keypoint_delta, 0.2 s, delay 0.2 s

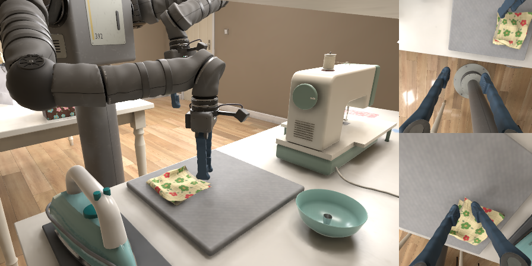R 9 322 618, -1 100 -2, -21 -2 -98, 27. L -44 195 859, 11 99 -13, -77 0 -63, 70. Camera 386, 0 34 94, 100 1 0

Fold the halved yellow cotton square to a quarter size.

R499515500501500502501500502
